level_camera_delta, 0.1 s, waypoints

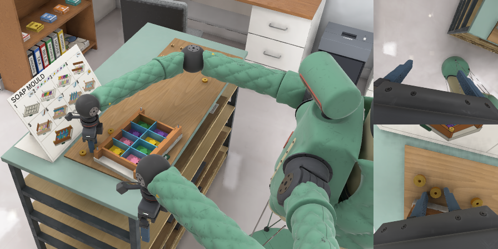R -314 1255 1203, 0 100 0, 0 0 100, 40. L -43 1026 700, 0 100 0, 32 0 95, 110. Base. Camera 1289, 3 68 73, 100 -5 0

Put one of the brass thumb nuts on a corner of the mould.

R500509500500501500500 L500500500500500500500 B500500500
